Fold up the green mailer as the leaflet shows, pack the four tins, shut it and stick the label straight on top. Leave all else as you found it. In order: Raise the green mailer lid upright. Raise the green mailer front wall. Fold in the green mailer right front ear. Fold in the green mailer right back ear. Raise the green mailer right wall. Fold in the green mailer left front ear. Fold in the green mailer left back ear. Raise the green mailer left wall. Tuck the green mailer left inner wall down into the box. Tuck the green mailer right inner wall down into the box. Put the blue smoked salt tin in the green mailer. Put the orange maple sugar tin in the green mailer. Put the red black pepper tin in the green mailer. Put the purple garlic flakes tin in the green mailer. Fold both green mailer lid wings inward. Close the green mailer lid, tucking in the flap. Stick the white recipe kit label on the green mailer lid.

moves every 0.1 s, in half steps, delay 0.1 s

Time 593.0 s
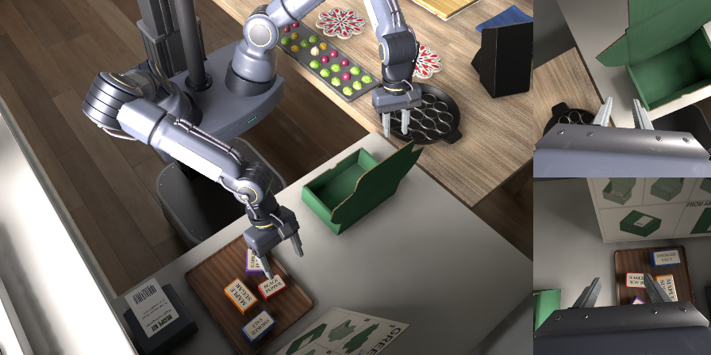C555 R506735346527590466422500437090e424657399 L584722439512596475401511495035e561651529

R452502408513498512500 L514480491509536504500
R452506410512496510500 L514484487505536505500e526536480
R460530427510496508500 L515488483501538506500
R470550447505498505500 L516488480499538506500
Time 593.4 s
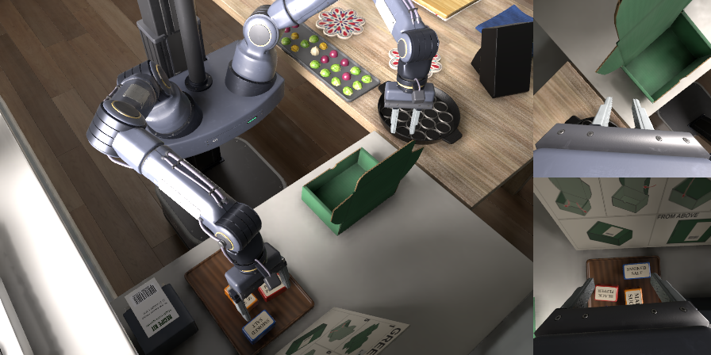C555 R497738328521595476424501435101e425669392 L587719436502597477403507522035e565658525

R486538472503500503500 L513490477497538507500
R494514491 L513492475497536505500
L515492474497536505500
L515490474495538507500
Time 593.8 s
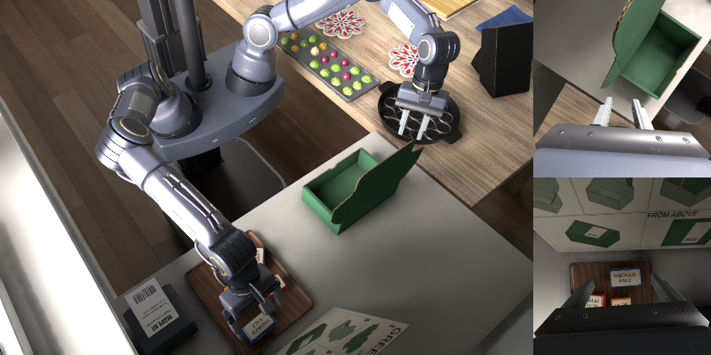C555 R495744324520595477424500435101e427673391 L590717430491597476412503548035e569664518

L513492475495538507500
L513492477497538507500
L513490475497536505500
L513490477497534505500
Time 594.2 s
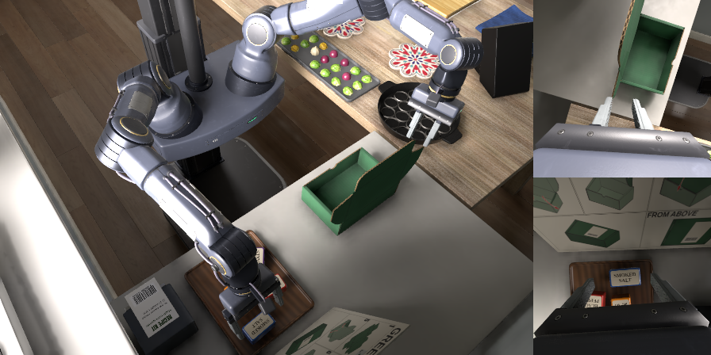C555 R495744324520595477424500435101e427673391 L594715425479595478428501570035e570671507

L507494486497522503500
hold
hold
hold
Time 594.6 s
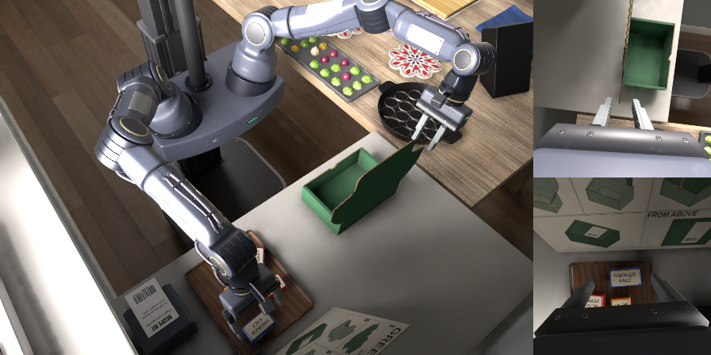C555 R495744324520595477424500435101e427673391 L595714423476595479436501577035e570674502

hold
R500498502
R500496502
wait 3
R497530497
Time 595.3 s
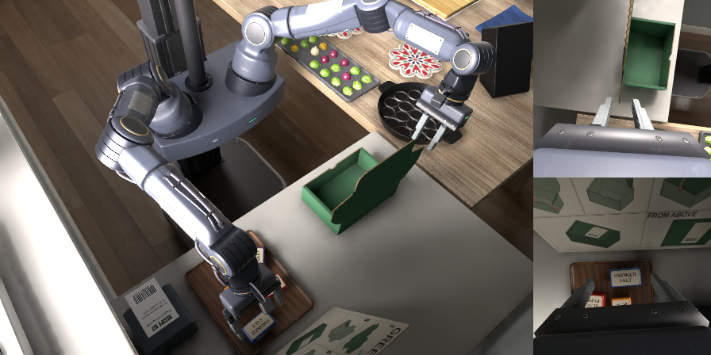C555 R495743324520595477424500435101e427673391 L595714423476595479435501576035e570674502

R496560493e501538485
R497572495
R498558498
R498532502
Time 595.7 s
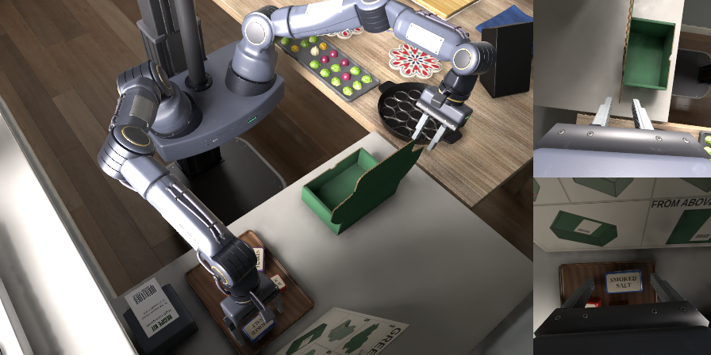C555 R495755323520595477424500435101e427680388 L595714423476595479435501576035e570673502

R498510502
hold
hold
R498498502500500500460
R498498502500500500460
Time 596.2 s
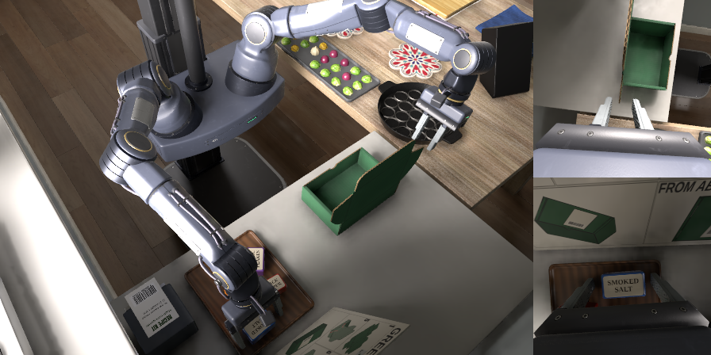C555 R495758323520595477424500435101e427680388 L595714423476595479435501576035e570673502

R498498500500500500460
R498498500498500500460
R500498502500500500470
hold
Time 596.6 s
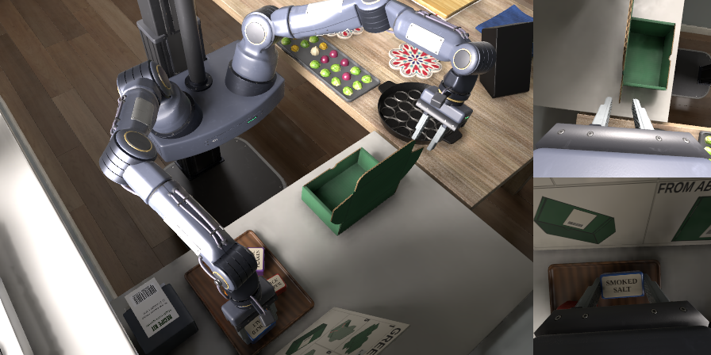C555 R495758323519595477424500435070e428680388 L595714423476595479435501576035e570673502

R500498502500500498500
R498498502
hold
hold
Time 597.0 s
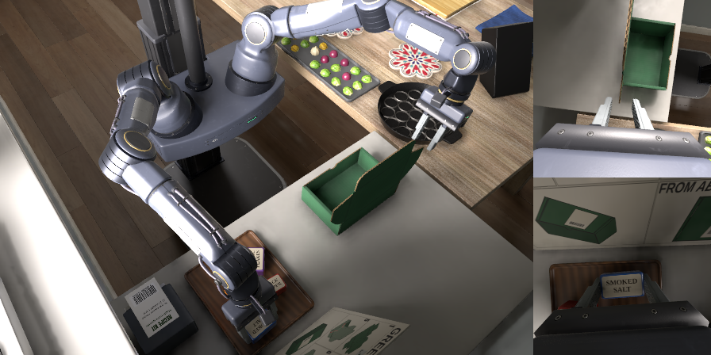C555 R495758323520595477424500435070e427680388 L595714423476595479435501576035e570673502

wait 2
R498454500
R501410504
R508390519
R519410541
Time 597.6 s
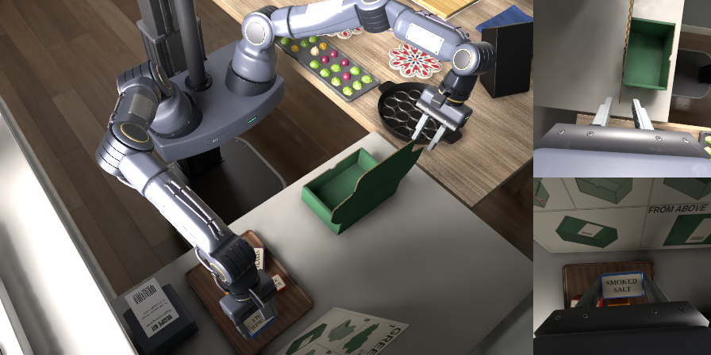C555 R495744324520595477424500435070e427673391 L595714423476595479435501576035e570673502

R530442565e500458520
R543472587
R545492597
R548496600500502500500
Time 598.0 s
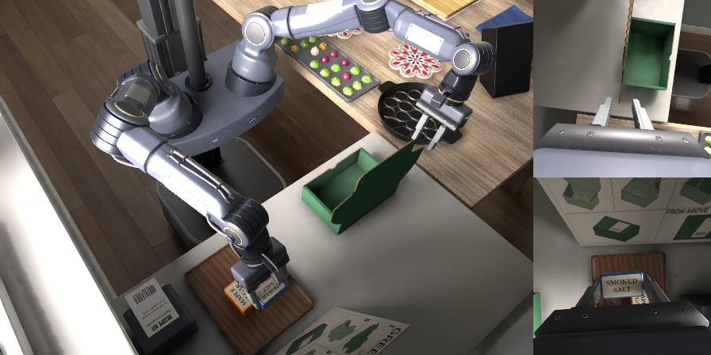C555 R504736340520595476424500435070e427663396 L595714423476595479435501576035e570674502

R548498598
R548498598
R547498596e526482517
R548498600
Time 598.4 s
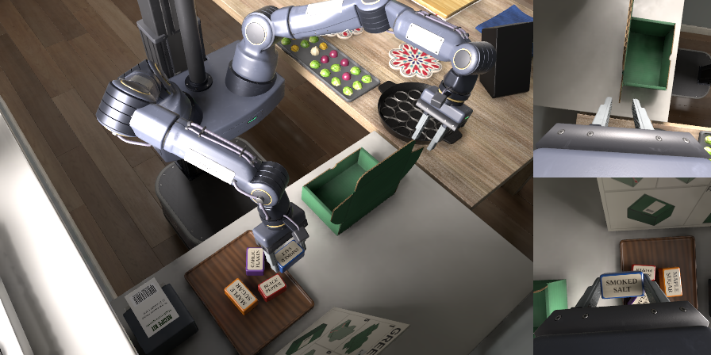C555 R514736361520595476423500436070e432656401 L595714423476595479435501576035e570674502

R548498598500502500500
R547498594
R553498595
R555498593
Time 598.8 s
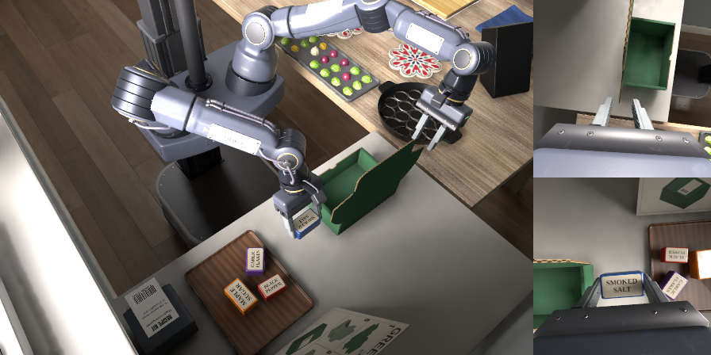C555 R523736379520595476422500437070e437653405 L595714423476595479435501576035e570673502

R558498590502500500500e556504521
R560498589e560508522
R562498587500502500500e563510527
R562496589e564510533
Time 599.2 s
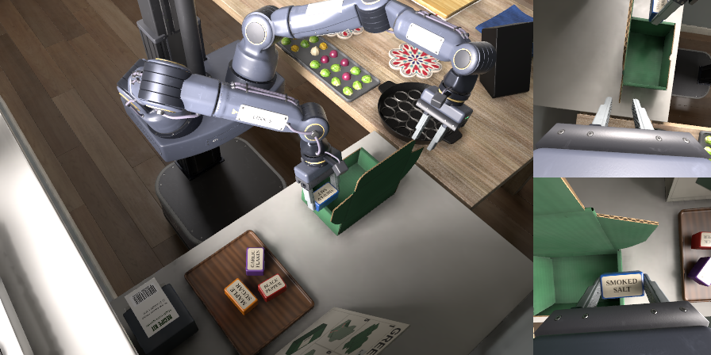C555 R538736400519595476422500438070e452653412 L595714423476595479435501576035e570673502

R562496587e565512535
R562498587e566514539
R561506583e566522541
R559518573e566530539
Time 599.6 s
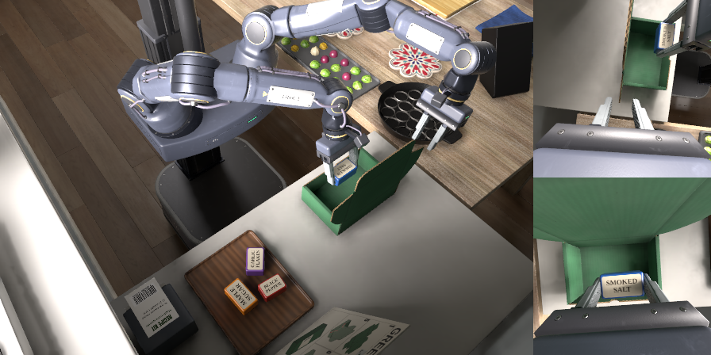C555 R551736419519595476422500438070e466656421 L595715423476595479435501576035e570673502

R551540548500502498500
R542562526
R524578509
R507580503
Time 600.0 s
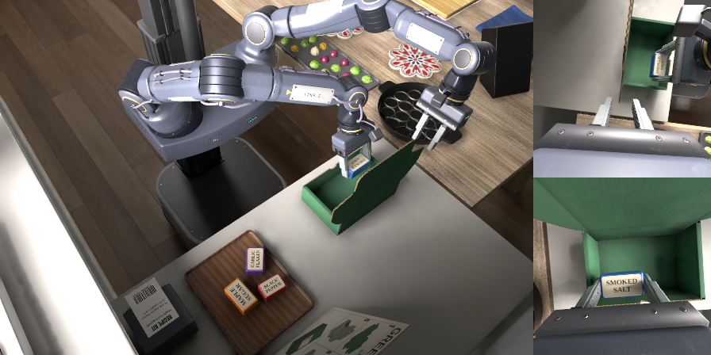C555 R560748426519595475421500439070e477664426 L595715423476595479435501576035e570673502

R498566500
R496548499
R498524498
hold
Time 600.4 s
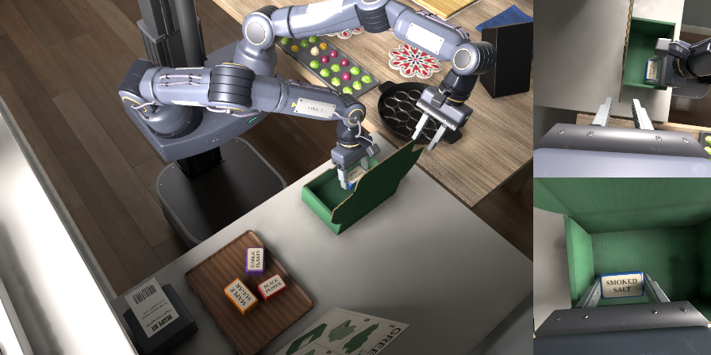C555 R560759426519595475421500439070e480669426 L595714423476595479435501576035e570673502

hold
R498500500500500500510
hold
hold
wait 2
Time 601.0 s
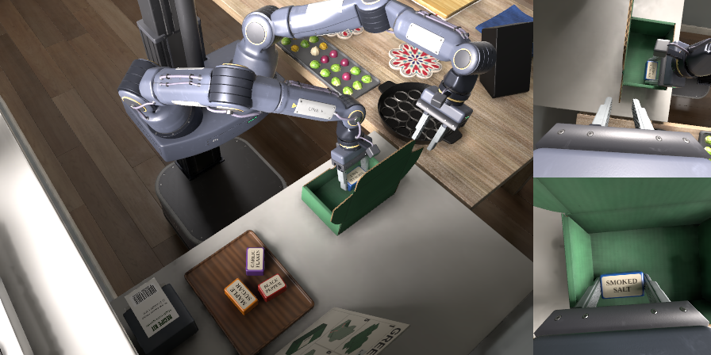C555 R560760426519595475421500439080e480669426 L595715423476595479435501576035e570674502

hold
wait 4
R497492503
R493468506e491490494
R488440513
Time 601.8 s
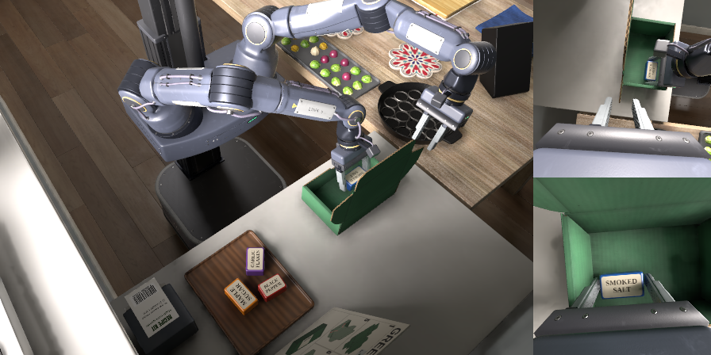C555 R560758426519595475421500439080e479668425 L595715423476595479435501576035e570673502

R486426513
R487428515
R491454508
hold
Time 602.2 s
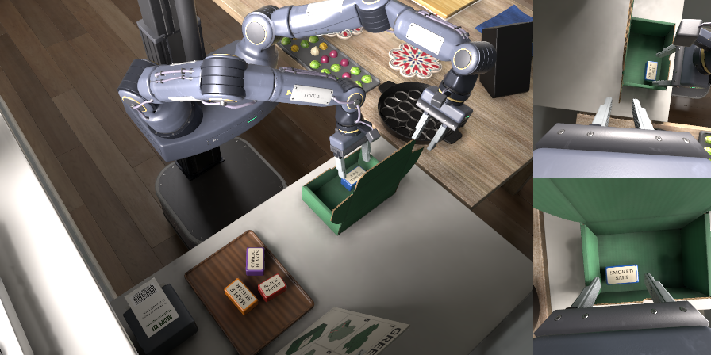C555 R558744429519595475421500438080e475661426 L595714423476595479435501576035e570673502

R498498500
hold
R493494497500500500528
R474470473500504500500
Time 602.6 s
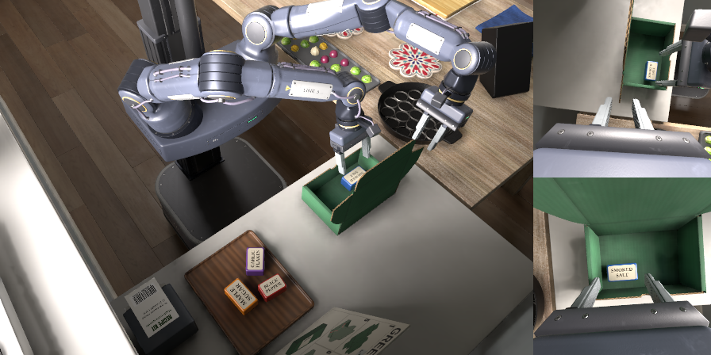C555 R558743429519595475421500439080e475660426 L595715423476595479435501576035e570673502

R454450447500508500500
R440456429500520500500
R433478426500530500500e451480470
R433494424500538500500
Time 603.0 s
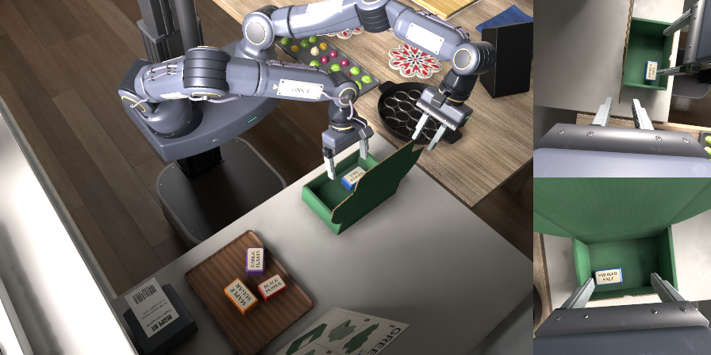C555 R549736417516595474415500447108e464654421 L595714423476595479435501576035e570673502

R433498424500538500500
R435498428500538500500
R435498428500538500500
R436500430500538500500
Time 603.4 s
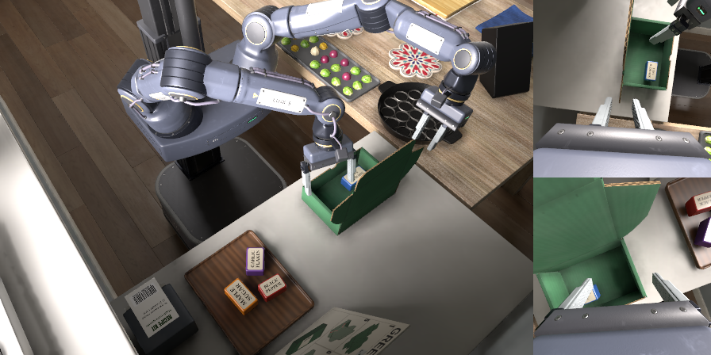C555 R535736401509595470404500473108e456651417 L595714423476595479435501576035e570673502

R436500430500538500500e469498480
R436500430500538500500e471502480
R434498428500538500500e472502482
R434498430500538500500
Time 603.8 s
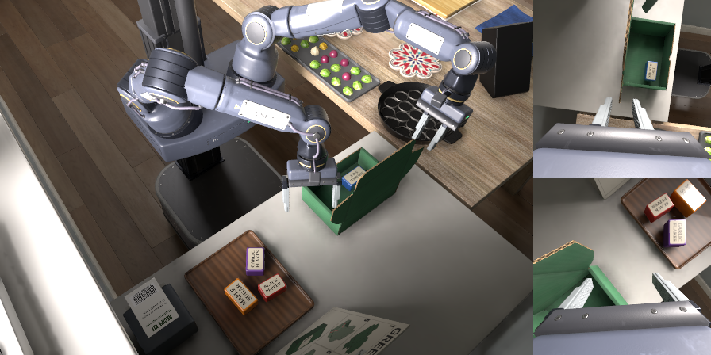C555 R522736386500595469400500500108e449650413 L595715423476595479435501576035e570674502

R436498430500538500500
R435500428500538500500
R436500432500538500500
R436500432500538502500
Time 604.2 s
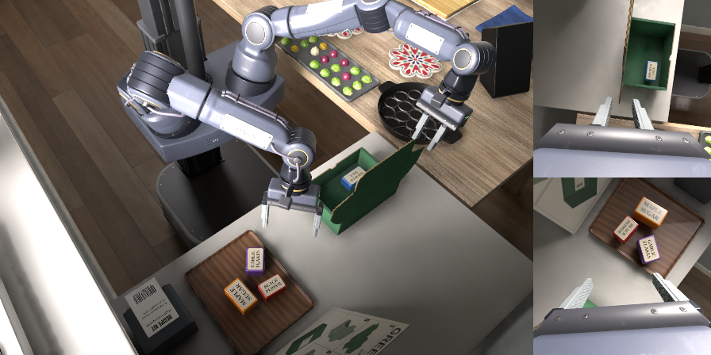C555 R510736373493595470403500525108e445650411 L595714423476595479435501576035e570674502

R436498430500538500500
R436498432498536500500e485516477
R436498432498538500500
R436500432500538500500
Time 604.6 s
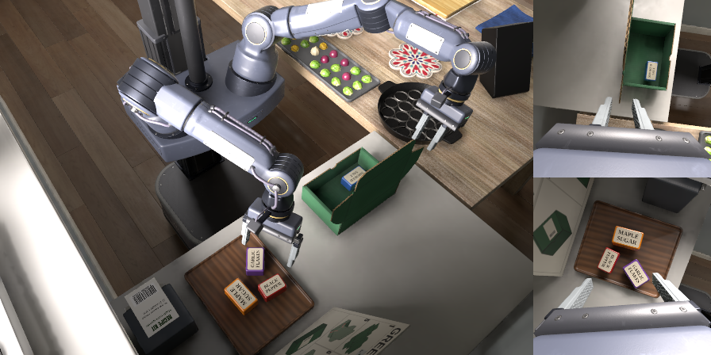C555 R495736356483595474416500554108e440653406 L595714423476595479435501576035e570673502

R439506435500536500500
R449528445500530500500
R461550459500524500500
R477540476
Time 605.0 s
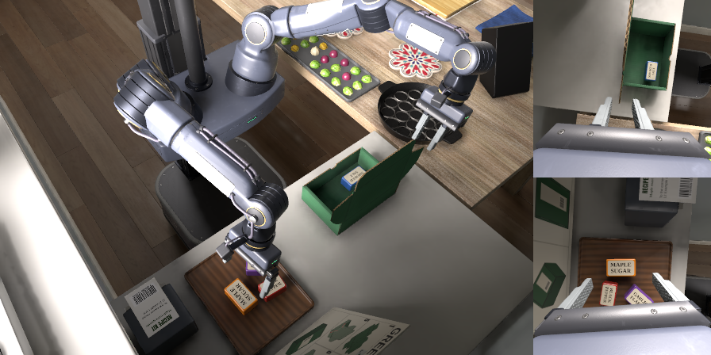C555 R484740343478595480431500573108e440659401 L595714423476595479435501576035e570673502

R492512493498504500500
hold
hold
R498530502500498500500
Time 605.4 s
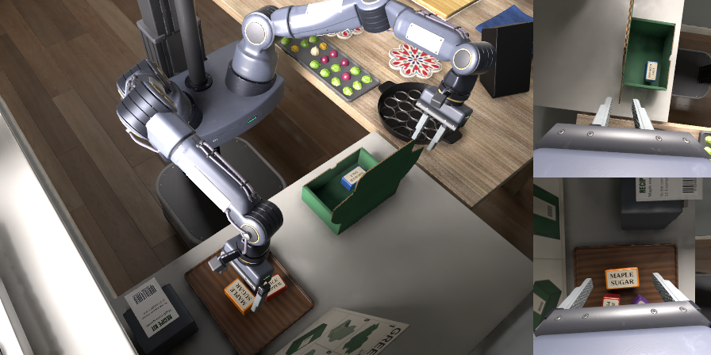C555 R482743341477595480434500575108e440660401 L595714423476595479435501576035e570673502

R498562500
R498572500500498500500e508538480
R498558500
R498534502
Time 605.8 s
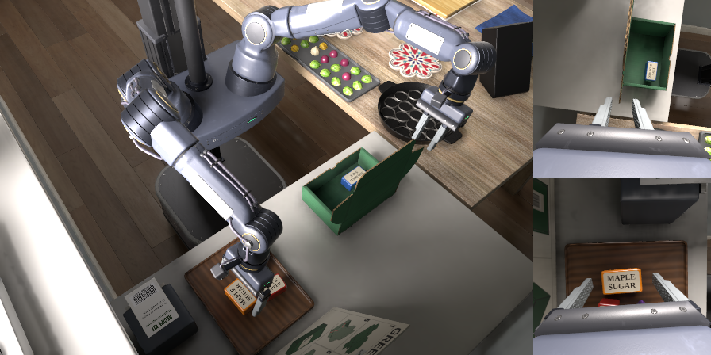C555 R482755341477595480434500575108e441666398 L595715423476595479435501576035e570674502

R498510502
hold
hold
R500498500500500500460
R498498500500500500460
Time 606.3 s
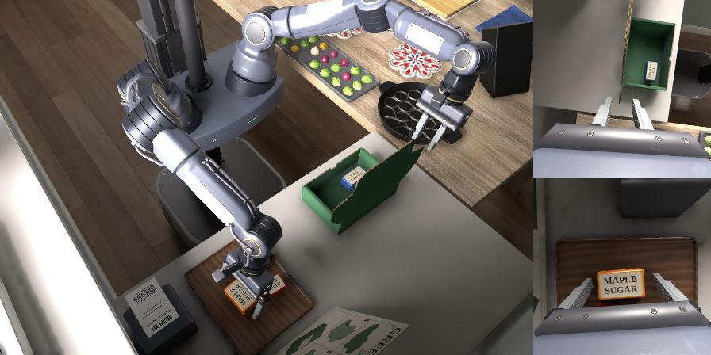C555 R482758341477595479433500575108e442666397 L595714423476595479435501576035e570674502

R498498502500500500460
hold
hold
R498498500500500500461
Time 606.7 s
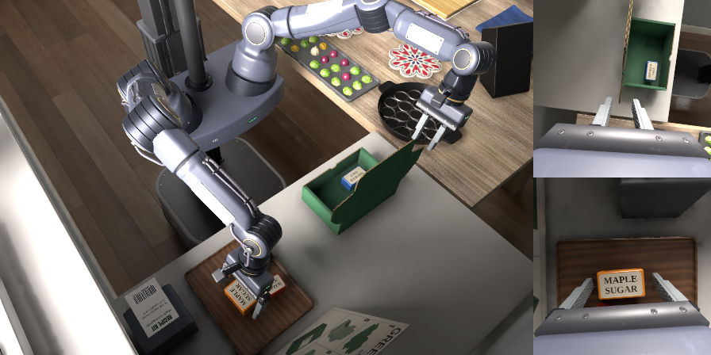C555 R482758341477595479433500575091e442666398 L595714423476595479435501576035e570674502

hold
hold
hold
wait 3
R500452502
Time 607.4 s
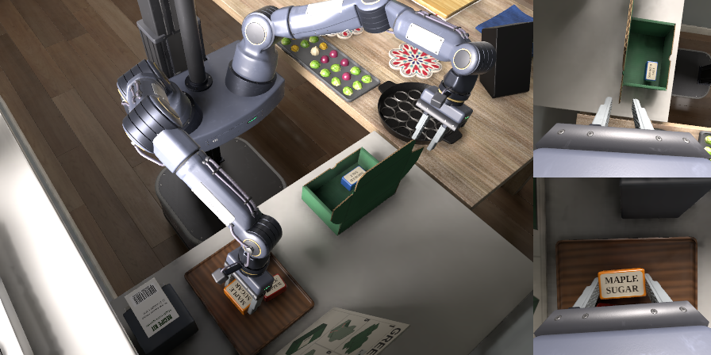C555 R482758341477595479433500575075e442666397 L595714423476595479435501576035e570674502

R501408504500498500500
R514388519500492498500
R528408537500482500500
R545444556500472502500
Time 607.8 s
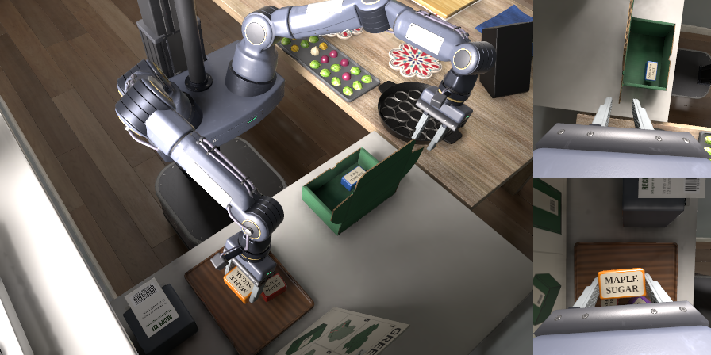C555 R485739344479595478429500570075e439657403 L595714423476595479435501576035e570674502

R558474569500464500500e507476521
R563494576500462500500e510484516
R563498574500462500500
R563500576502460500500
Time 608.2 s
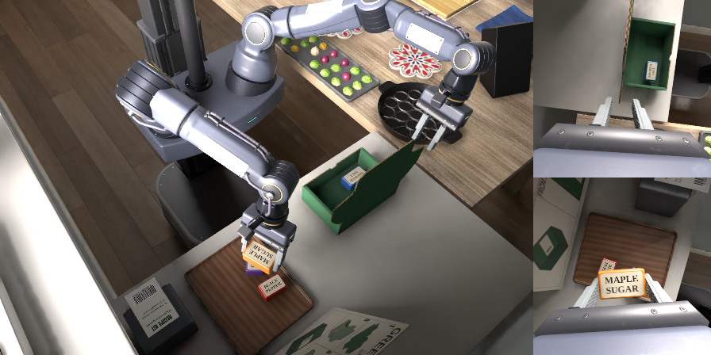C555 R498736359485595473413500549075e441652408 L595714423476595479435501576035e570673502

R563498576502460500500
R563498576500462500500
R563498574500462500500
R563498574500462498500
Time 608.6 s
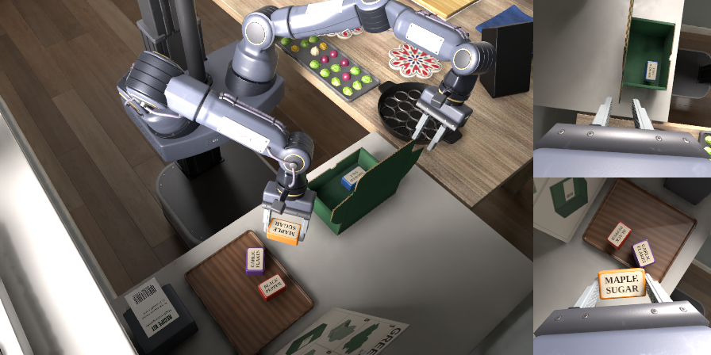C555 R512736375493595470402500522075e446649412 L595714423476595479435501576035e570674502

R567498576500460498500e529506510
R568498569500462500500
R570498567502462500500
R573498564502460500500
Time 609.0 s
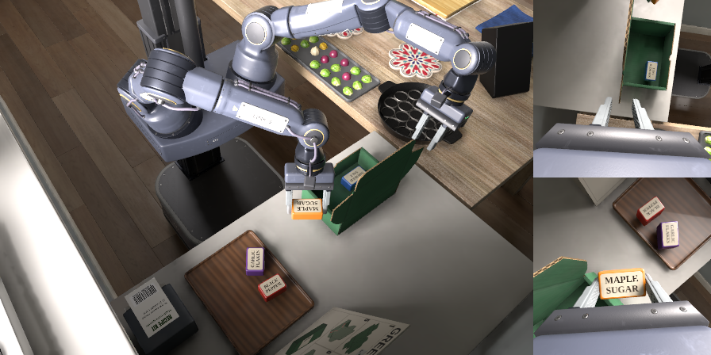C555 R527736391502595470400500493075e453651415 L595715423476595479435501576035e570674502

R573496562500462498500
R575498564500460498500
R575498564500460500500e546526513
R573498564500460500500e548530512
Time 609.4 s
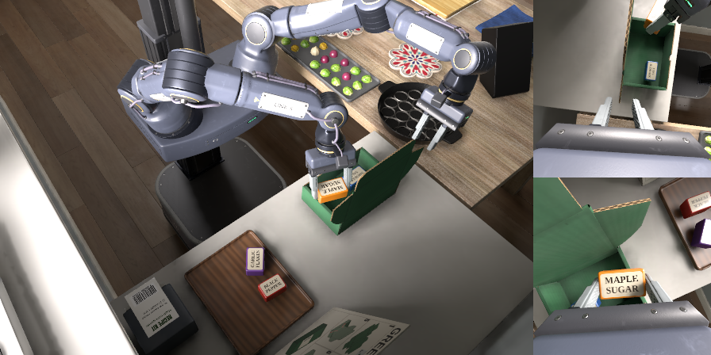C555 R543736404511595472407500464075e462655418 L595714423476595479435501576035e570674502

R573498562500462498500e548530516
R577506555500466498500
R581518544500468498500
R573538515500480498500
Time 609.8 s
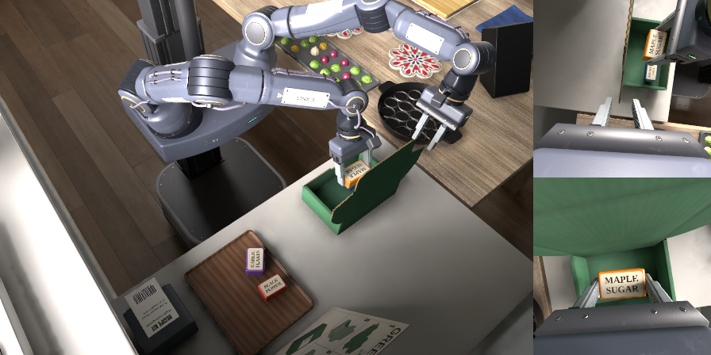C555 R560738416518595475419500441075e473662423 L595714423476595479435501576035e570674502

R558554492
R536574488500498500500
R513580493
R500572498
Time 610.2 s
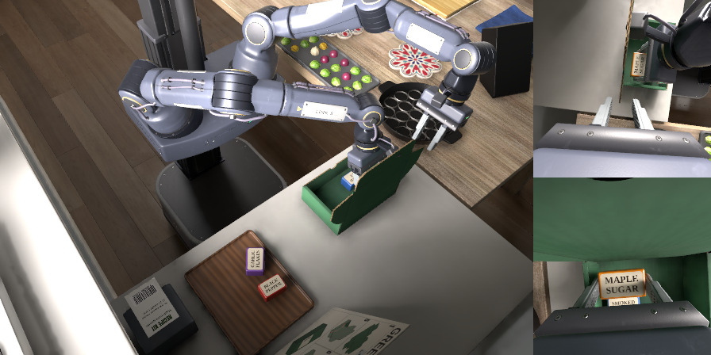C555 R569752415518595476421500438075e482674425 L595715423476595479435501576035e570674502

R496552499
R496524501
hold
hold
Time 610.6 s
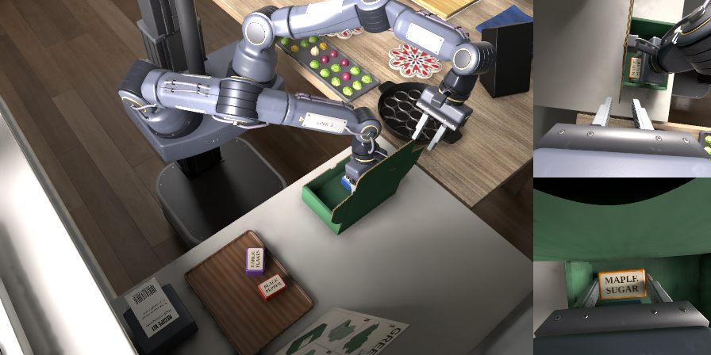C555 R569759415519595476421500438075e483677425 L595714423476595479435501576035e570674502

hold
R498500500500500500510
hold
hold
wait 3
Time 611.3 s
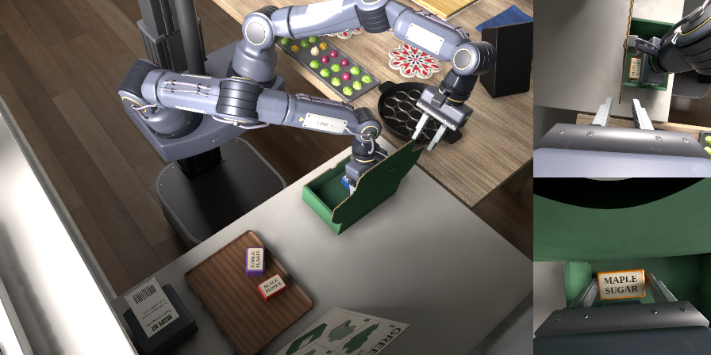C555 R569760415518595476421500438084e484677425 L595715423476595479435501576035e570674502

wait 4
R496492501e496504493
R493468506
R490440510
R487422515
